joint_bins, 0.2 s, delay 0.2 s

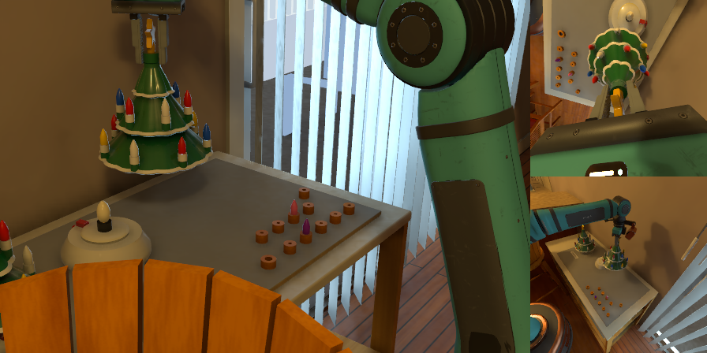R joints -8 14 71 0 95 48, 788 108 318, 0 0 -100, 63 77 0, 28. Camera -260 656 613, 73 -55 -40, -59 -80 2

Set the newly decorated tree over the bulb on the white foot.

125 126 133 127 124 155 41
